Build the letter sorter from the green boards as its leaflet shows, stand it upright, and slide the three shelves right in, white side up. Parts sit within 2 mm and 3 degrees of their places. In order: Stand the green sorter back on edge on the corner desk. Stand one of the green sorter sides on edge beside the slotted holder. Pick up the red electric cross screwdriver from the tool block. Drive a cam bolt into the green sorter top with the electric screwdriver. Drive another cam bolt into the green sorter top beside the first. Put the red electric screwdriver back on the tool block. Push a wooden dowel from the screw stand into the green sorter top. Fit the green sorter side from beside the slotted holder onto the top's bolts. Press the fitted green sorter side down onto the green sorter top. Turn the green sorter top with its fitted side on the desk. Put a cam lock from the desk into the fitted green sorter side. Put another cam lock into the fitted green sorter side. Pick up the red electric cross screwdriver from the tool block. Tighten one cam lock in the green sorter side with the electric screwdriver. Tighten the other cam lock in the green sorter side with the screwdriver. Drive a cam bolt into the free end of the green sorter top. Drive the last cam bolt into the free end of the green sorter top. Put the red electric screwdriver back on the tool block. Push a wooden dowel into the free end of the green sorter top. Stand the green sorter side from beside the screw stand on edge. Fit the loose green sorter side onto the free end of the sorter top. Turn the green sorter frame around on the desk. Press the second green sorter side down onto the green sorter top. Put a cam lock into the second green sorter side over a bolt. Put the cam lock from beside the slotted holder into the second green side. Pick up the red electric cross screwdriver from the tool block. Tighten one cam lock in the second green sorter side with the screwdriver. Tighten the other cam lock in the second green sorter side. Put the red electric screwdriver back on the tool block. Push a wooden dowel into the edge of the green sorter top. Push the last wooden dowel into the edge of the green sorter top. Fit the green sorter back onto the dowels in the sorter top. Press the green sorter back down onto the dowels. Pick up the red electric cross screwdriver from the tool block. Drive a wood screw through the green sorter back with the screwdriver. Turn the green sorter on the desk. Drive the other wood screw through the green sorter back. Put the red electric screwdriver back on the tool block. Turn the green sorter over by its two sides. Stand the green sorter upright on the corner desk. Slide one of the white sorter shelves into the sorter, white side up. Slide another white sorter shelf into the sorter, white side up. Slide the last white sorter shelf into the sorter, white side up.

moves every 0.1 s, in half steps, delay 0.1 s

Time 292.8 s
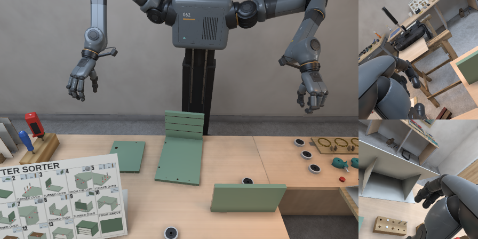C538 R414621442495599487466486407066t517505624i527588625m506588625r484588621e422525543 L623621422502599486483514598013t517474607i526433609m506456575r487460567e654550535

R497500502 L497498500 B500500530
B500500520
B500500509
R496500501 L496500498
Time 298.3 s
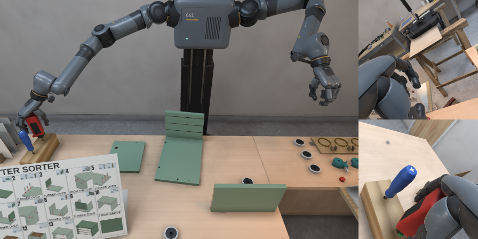C538 R341665446500600501416500445066t517505624i527588625m506588625r484588621e409593533 L635621430503599487475514596013t517474607i526433609m506456575r487460567e656550543

hold
R500506500
R500506500
R500506500i500500499
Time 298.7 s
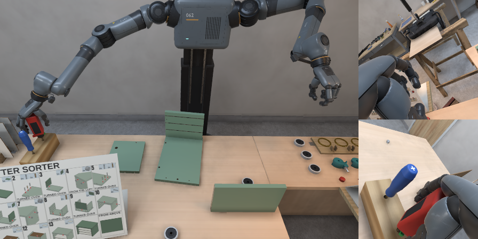C538 R341666446500600501416500445066t517505624i527588625m506588625r484588621e410594533 L635621430503599487475514596013t517474607i526433609m506456575r487460567e656550543

R500500500
hold
hold
hold
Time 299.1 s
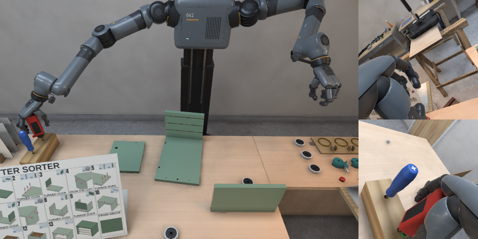C538 R341666446500600501416500445066t517505624i527588624m506588625r484588621e410594533 L635621430503599487475514596013t517474607i526433609m506456575r487460567e656550543

Ri500500501
hold
Lt500501501i500499502
R500500500 Lt500505507i500492510m500499509r500501504
Lt500518515i502478516m500487532r500500521
Lt500530514i502471513m500458546r499476547
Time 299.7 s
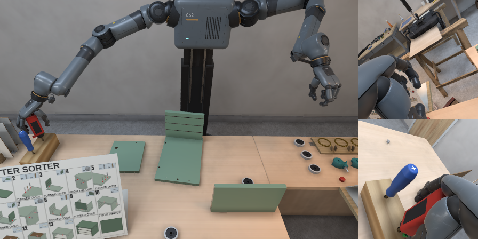C538 R341666446500600501416500445066t517505624i527588625m506588625r484588621e410594533 L635621430503599487475514596020t517478612i526427616m506456581r487461570e656550543

Lt500530507i503472504m500446537r496442548
Lm500453516r495440530
Lt500510498m500473502r496457507
Lm500488499r498482498
